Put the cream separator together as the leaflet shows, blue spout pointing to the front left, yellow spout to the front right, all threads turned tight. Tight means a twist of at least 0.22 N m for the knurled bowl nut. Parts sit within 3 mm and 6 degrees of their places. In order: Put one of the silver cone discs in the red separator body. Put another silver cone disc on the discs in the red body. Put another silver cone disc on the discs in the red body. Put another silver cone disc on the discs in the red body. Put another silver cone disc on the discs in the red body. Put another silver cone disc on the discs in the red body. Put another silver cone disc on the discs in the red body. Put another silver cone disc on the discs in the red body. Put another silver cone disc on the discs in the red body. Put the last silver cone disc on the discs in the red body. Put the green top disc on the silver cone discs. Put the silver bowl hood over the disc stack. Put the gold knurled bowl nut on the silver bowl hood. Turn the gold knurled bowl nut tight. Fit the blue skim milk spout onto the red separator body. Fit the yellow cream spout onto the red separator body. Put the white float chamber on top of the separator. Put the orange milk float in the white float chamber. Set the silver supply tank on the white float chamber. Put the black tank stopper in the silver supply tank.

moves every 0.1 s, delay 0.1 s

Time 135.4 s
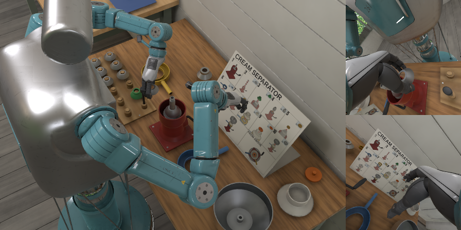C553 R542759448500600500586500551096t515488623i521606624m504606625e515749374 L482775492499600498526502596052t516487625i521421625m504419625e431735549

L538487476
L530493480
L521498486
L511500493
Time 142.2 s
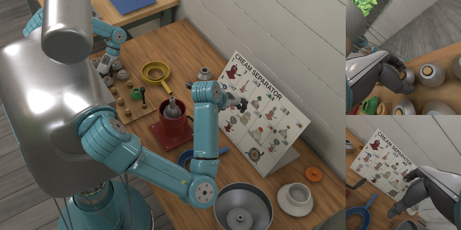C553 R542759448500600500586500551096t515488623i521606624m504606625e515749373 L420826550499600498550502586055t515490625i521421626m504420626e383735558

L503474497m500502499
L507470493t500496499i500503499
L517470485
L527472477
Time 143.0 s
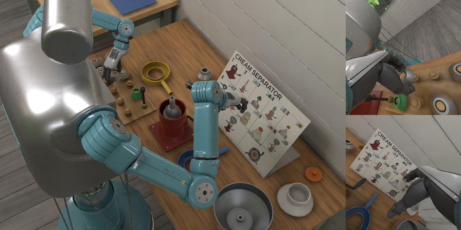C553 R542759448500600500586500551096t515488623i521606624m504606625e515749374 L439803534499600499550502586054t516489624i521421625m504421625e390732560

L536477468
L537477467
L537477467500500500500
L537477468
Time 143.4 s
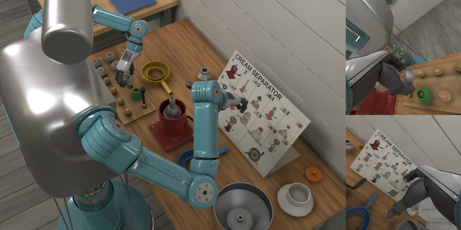C553 R542759448500600500586500551096t515488623i521606624m504606625e515749374 L452794522499600498550502586054t516489624i521421625m504421625e404735558

L536476468
L536477467e541499488
L536477467e542496486
L536477468
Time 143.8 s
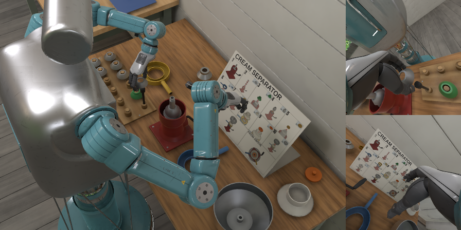C553 R542759448500600500586500551096t515488623i521606624m504606625e515749374 L468784508499600499550502586054t516489624i521421625m504421625e422735553

L537477468
L537477468
L536480467
L535485468
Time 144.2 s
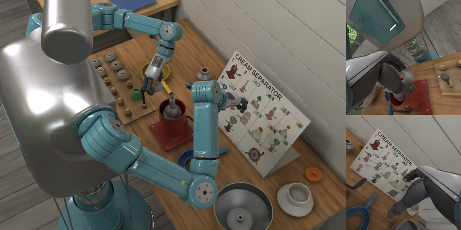C553 R542759448500600500586500551096t515488623i521606624m504606625e515749374 L485774492498600499550502586054t516489624i521421625m504421625e439733544

L531491472
L524496479
L515499487
L506500494
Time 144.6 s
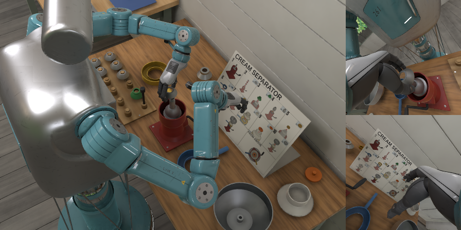C553 R542759448500600500586500551096t515488623i521606624m504606625e515749374 L496771483498600499550502586054t516489624i521421625m504421625e450731534

hold
Lt499496500i501502500
hold
hold
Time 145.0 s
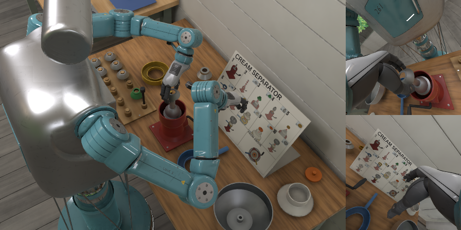C553 R542759448500600500586500551096t515488623i521606624m504606625e515749374 L496771483499600499550502586054t515489624i521421625m504421625e450731534

L499511501
L499522501499500499500e496507501
L499530500
L500531500
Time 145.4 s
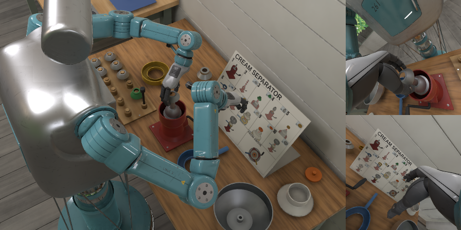C553 R542759448500600500586500551096t515488623i521606624m504606625e515749373 L496779483500600498550502586054t515489624i522421625m504420625e449733534

L500531499
L500528500
L500522500
L500513500
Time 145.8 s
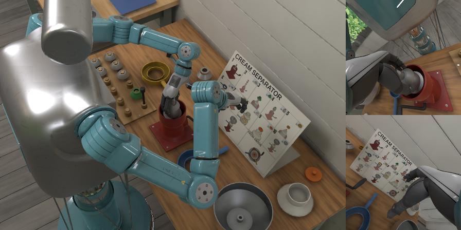C553 R542759448500600500586500551096t515488623i521606624m504606625e515749373 L496790483500600498550502586053t515489624i522421625m504420625e448738531

L500506500
L500502500t501496500i499502500m500502500
hold
hold
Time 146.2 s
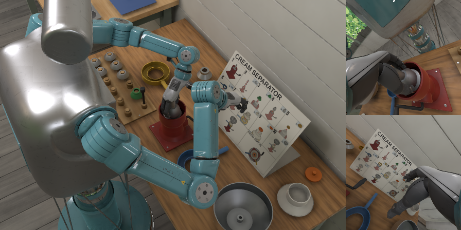C553 R542759448500600500586500551096t515488623i521606624m504606625e515749373 L496792483500600498550502586053t515489624i522421625m504420625e447739531

L500499500t501497500
L500497500t500499500i500501500m500501500
L500488500t500501500i500499500m500499500
L499479501t499501500i500498500m500498500
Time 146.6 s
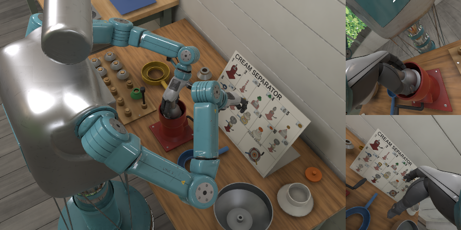C553 R542759448500600500586500551096t515488623i521606624m504606625e515749373 L495791483500600498550502586054t516490624i521421625m504420625e447738531

L496475507t499502500i500498500m500497500
L490477514t500503500i500497500m500497500
L481488525t500503500i500494500m500495500
L474502535e472499529
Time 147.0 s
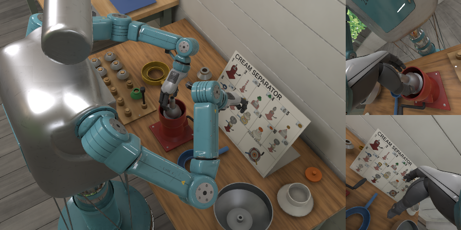C553 R542759448500600500586500551096t515488623i521606624m504606625e515749373 L493782487500600498550502586060t515492624i521418625m504417625e443736538

L469512541e466501529
L469514542e464501526
L469514542
L469513541t500499500
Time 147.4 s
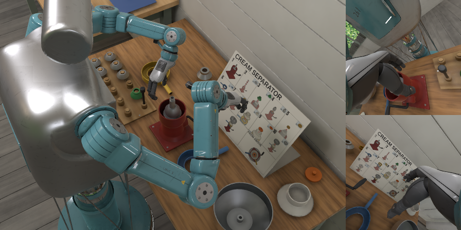C553 R542759448500600500586500551096t515488623i521606624m504606625e515749373 L480786504500600498550502586065t515493624i521414625m504414625e428736550

L469514541
L469514542
L469516542501500501500
L470518540
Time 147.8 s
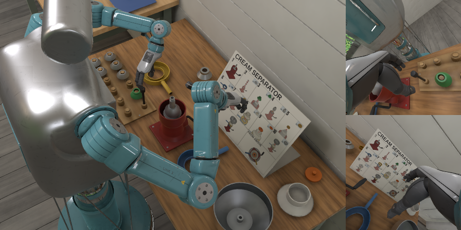C553 R542759448500600500586500551096t515488623i521606624m504606625e515749373 L467792522500600497550502586064t515492624i521414625m504414625e413736556

L471522539
L472524538e477496507
L472525538
L472524538
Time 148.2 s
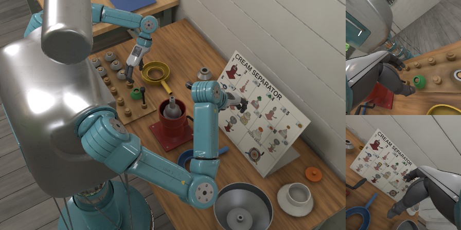C553 R542759448500600500586500551096t515488623i521606624m504606625e515749374 L453803540499600498550502586064t515492624i521414625m504414625e403734559

L471525538
L472525537
L475527533
L480529527
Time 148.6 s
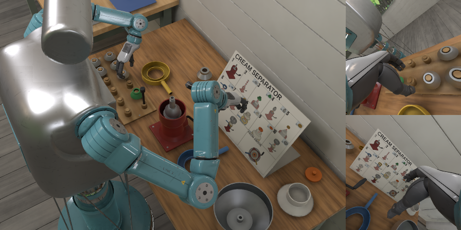C553 R542759448500600500586500551096t515488623i521606624m504606625e515749374 L441813555499600498550502586064t515492624i521414625m504414625e397736559

L488528517
L494525508
L498520502
L500514500
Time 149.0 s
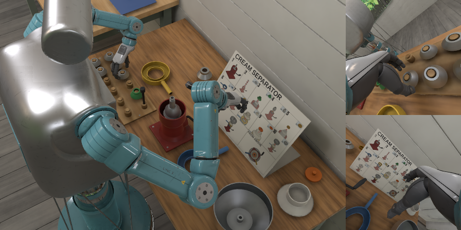C553 R542759448500600500586500551096t515488623i521606624m504606625e515749374 L438823560499600498550502586064t515492624i521414625m504414625e400740556

L500507500
hold
hold
L500500500
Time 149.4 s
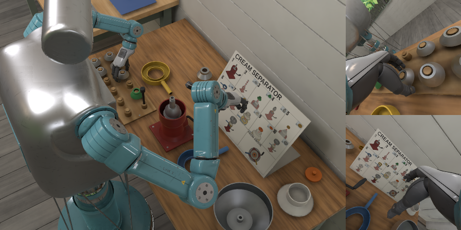C553 R542759448500600500586500551096t515488623i521606624m504606625e515749374 L438826560499600498550502586064t515492624i521414625m504414625e401741556

Lt500497500i500503500m500503500
Lt500495500i500506500m500505500
Lt500495500m500505500
Lt500495500i500505500m500505500
Lt500498500i500501500m500501500
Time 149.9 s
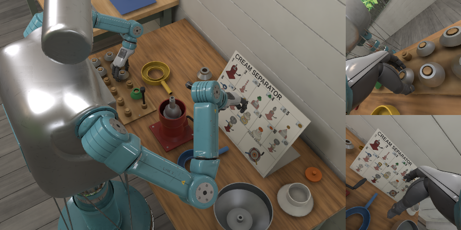C553 R542759448500600500586500551096t515488623i521606624m504606625e515749374 L438826560499600498550502586054t515488624i521419625m504419625e401741556

Lt500497500i500502500
L500498500t500495500i500502500m500501500
L501488500
L502477499i500503500
L505469493e491483509
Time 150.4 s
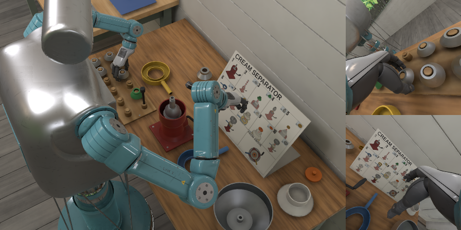C553 R542759448500600500586500551096t515488623i521606624m504606625e515749374 L438823560499600498550502586054t515487625i521419625m504418625e399739557

L511467485
L519469474
L526472464
L530473460
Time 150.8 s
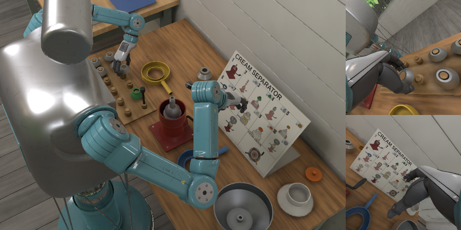C553 R542759448500600500586500551096t515488623i521606624m504606625e515749373 L445808550500600499550501586053t515487625i522420625m504419625e398734559

L531474459
L532475459
L531475459
L531474459e529499495
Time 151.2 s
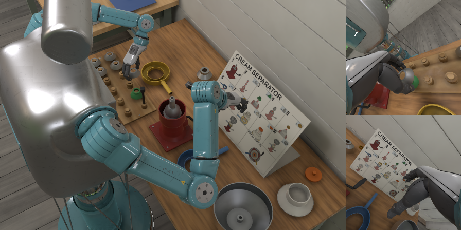C553 R542759448500600500586500551096t515488623i521606624m504606625e515749374 L457799535499600499550501586053t515487625i522420625m504419625e407735558

L531474459e532498493
L531474459e534499490
L531474459e535499487
L531474459e537497485
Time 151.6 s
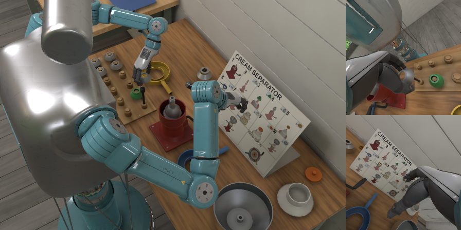C553 R542759448500600500586500551096t515488623i521606624m504606625e515749373 L470787517499600499550502586053t515487625i522420625m504419625e421734554

L530474459
L530475459
L531476459
L531480459500500500500
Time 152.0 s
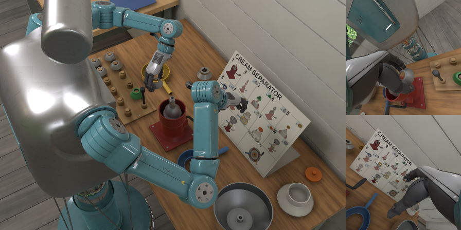C553 R542759448500600500586500551096t515488623i521606624m504606625e515748373 L483777500499600499550502586053t515487625i522420625m504419625e437732545

L530485460
L524492467
L517497477
L508500489
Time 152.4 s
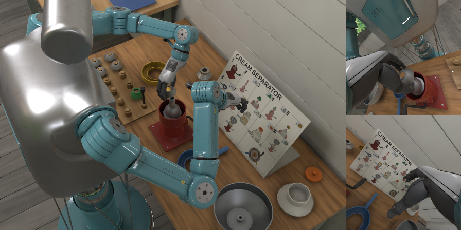C553 R543759448500600500586500551096t515488623i521606624m504606625e515748373 L494771485498600499550502586053t515487625i522420625m504419625e449731535

L503500497
hold
L500500500
L500502500
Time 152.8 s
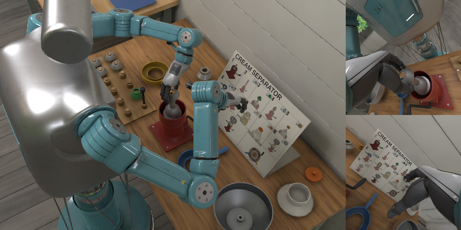C553 R542759448500600500586500551096t515488623i521606624m504606625e515748373 L496771483499600499550502586053t515487625i522420625m504419625e450730534

L500511500e499502501
L500521501500500499500
L500527501
L500529500
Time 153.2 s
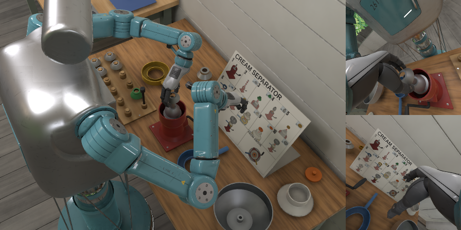C553 R542759448500600500586500551096t515488623i521606624m504606625e515749374 L496779483500600499550501586053t515487625i522420625m504419625e449733534

L500529500
L500527500
L500521500
L500513500
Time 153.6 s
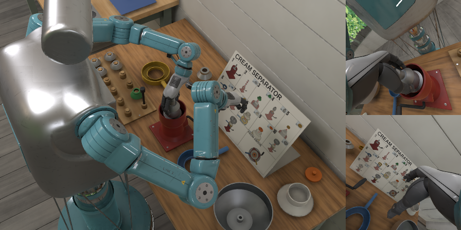C553 R542759448500600500586500551096t515488623i521606624m504606625e515749374 L496790483500600499550501586053t515487625i522420625m504419625e448738531

L500506500
hold
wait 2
L500499500t500498500i500501500
L500497500t500499500i500501500m500501500
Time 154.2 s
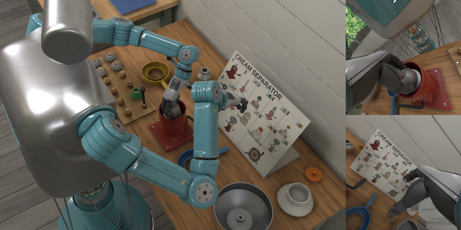C553 R542759448500600500586500551096t515488623i521606624m504606625e515749374 L496791483500600499550501586054t515487625i522419625m504419625e448738531

L499488500t500501500i500499500m500499500
L498480502t500502500i500498500m500498500
L490479510t500502500i500497500m500497500
L481485520t500503500i500497500m500496500e483493524
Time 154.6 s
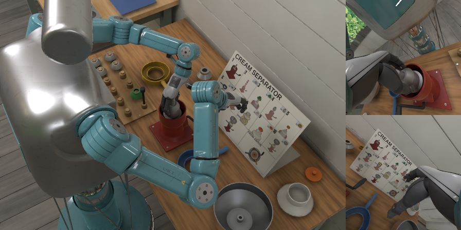C553 R543759448500600500586500551096t515488623i521606624m504606625e515749374 L494785485500600499550501586057t515489625i522417625m504417626e447736534

L471498529t500503500i500496500
L465510534t500503500
L462516536
L462516537
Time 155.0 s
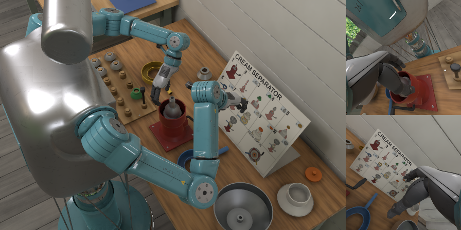C553 R542759448500600500586500551096t515488623i521606624m504606625e515749373 L482786496500600499550501586063t515492625i522414625m504414625e432737546

L462516537
L463516537
L463516537i499500500e461495518
L462516537e461492516
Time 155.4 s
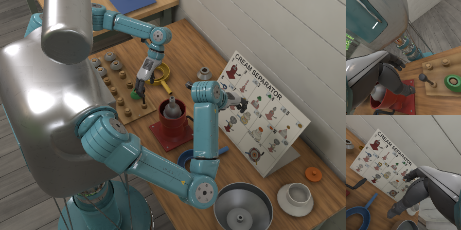C553 R542759448500600500586500551096t515488623i521606624m504606625e515749373 L467793512500600498550501586064t515493625i522414625m504414625e414737555

L462516536
L462516536
L463516537500500501500
L463516537
